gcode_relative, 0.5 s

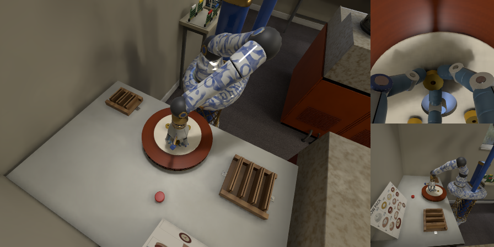R 461 39 84, 0 1 -100, -27 -96 -1, 20, tips 0 -18 146, 19 6 146, -12 13 145. Base. Camera 819 199 810, -53 -20 -82, -46 88 8

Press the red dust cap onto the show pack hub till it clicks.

G91 G1 X0.4 Y0.1 Z0.0 A0.0 B0.0 C-3.6 S4.8
M100 (thumb) 0.0 1.0 -1.0
M100 (index) -2.1 2.1 -0.4
M100 (middle) 0.2 -3.5 -2.7
